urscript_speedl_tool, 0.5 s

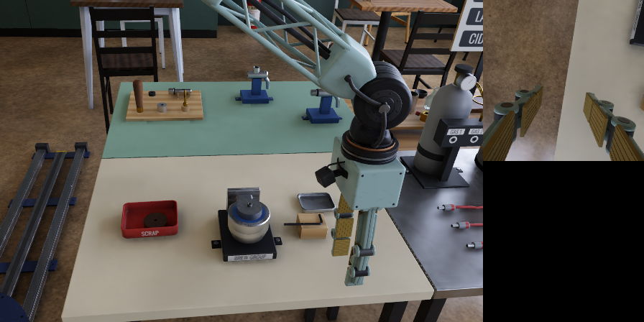R 234 616 604, 3 100 -5, -13 5 99, 68. Base. Camera 1484, 3 55 83, 100 -5 0

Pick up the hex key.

speedl(in_tool([0.019, 0.043, 0.018, 0.45, -0.35, -0.88]), a=5)
rq_move(224)
set_base([0.000, 0.000, 0.000])
